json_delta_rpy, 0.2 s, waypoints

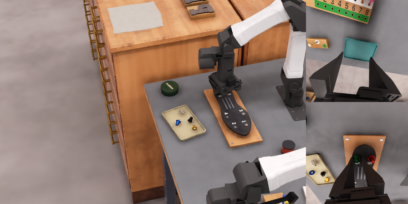R 327 -375 828, 0 -1 -100, -96 -28 0, 25. L 396 295 889, 1 -4 -100, -4 100 -4, 75. Camera 725 1032 2048, -8 -75 -66, -99 16 -6

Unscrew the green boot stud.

{"right": {"position": {"x": -2.8, "y": -0.1, "z": 3.6}, "rotation": {"roll": 0.2, "pitch": -0.1, "yaw": -15.5}}, "left": {"position": {"x": 0.0, "y": -0.5, "z": 0.0}, "rotation": {"roll": 0.0, "pitch": 0.0, "yaw": -0.1}}}
